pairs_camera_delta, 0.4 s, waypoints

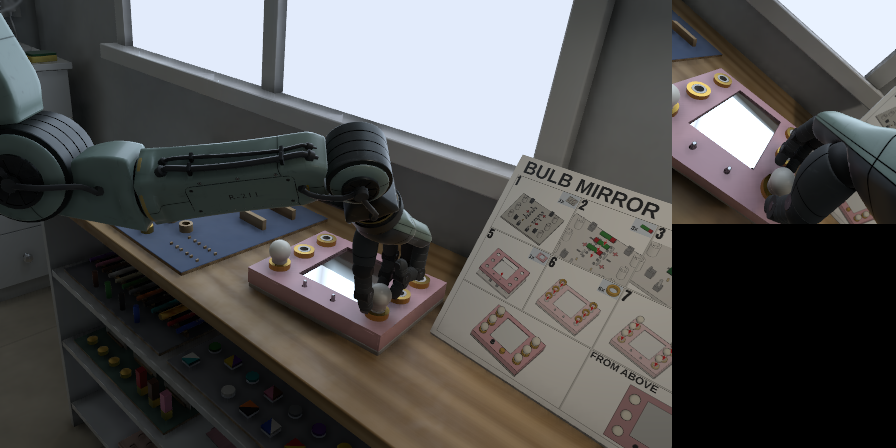R 61 99 797, -8 90 42, 59 -30 75, 41, tips 20 26 149, 31 86 150, 9 86 150, -13 48 79. Base. Camera 498, 9 -90 -43

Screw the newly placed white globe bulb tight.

position x=+1 y=-1 z=+0 rotation rx=+3.5 ry=-32.1 rz=-14.6 grip=+1 thumb thumb_x=+0 thumb_y=+0 thumb_z=+0 index index_x=+0 index_y=+0 index_z=+0 middle middle_x=+0 middle_y=+0 middle_z=+0 ring ring_x=-1 ring_y=+0 ring_z=-1 | base forward=+0 left=+0 turn_left=+0.0
